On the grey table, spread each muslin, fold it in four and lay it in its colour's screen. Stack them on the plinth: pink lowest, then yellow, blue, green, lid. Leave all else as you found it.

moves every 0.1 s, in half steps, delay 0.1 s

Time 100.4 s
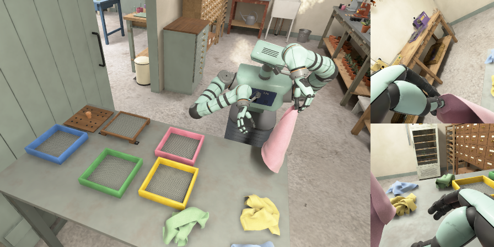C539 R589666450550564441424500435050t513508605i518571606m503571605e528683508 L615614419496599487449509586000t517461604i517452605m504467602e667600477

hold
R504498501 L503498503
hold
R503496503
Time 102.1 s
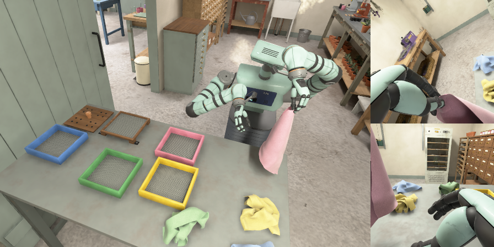C539 R584668455546572449437486424050t513508605i518571606m503571605e522684514 L611614419497599484474515596000t517461604i517452605m504467602e672603473

R485500516499486517500 L487500503495528496500
R485498516499486517500 L487498503495528496500
R486500517499484517500 L487498503497526495500
R486500517499484517500 L487500503497526495500
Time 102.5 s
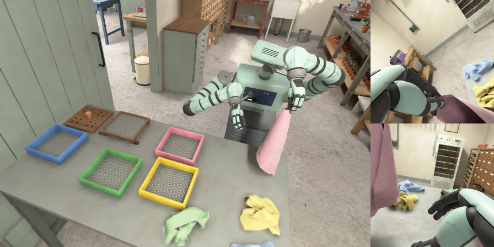C539 R581668458543577452447479418050t513508605i518571606m503571605e519685517 L609614418497598482493518598000t516461604i517452605m504467602e675604471

R486500517499484517500 L489500501495528496500
R487500516499484517500e492516519 L487498500497528497500
R486500514499482517500 L483500502497528500500t501473484
R486502511500480516500 L479500504496528502500
